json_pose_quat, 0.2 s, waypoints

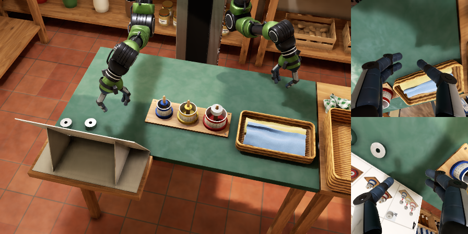R 647 -213 133, 0 1 -100, -70 72 1, 66, tips 0 -42 145, 12 41 147, -12 41 147. L 347 440 127, 0 0 -100, 50 86 0, 31, tips 0 25 145, 12 -23 146, -12 -23 147. Base. Camera 1524 223 1187, -63 -13 -76, -22 97 1
{"right": {"position": [0.647, -0.213, 0.133], "rotation": [0.000, -0.376, 0.927, 0.003], "gripper": 0.066, "thumb": [0.000, -0.042, 0.145], "index": [0.012, 0.041, 0.147], "middle": [-0.012, 0.041, 0.147]}, "left": {"position": [0.347, 0.440, 0.127], "rotation": [0.001, 0.261, 0.965, 0.001], "gripper": 0.031, "thumb": [0.000, 0.025, 0.145], "index": [0.012, -0.023, 0.146], "middle": [-0.012, -0.023, 0.147]}, "base": [0.000, 0.000, 0.000]}

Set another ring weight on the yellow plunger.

{"right": {"position": [0.660, -0.262, 0.116], "rotation": [-0.004, -0.339, 0.941, 0.000], "gripper": 0.067, "thumb": [0.000, -0.043, 0.145]}, "left": {"index": [0.012, -0.024, 0.147], "middle": [-0.012, -0.024, 0.146]}}
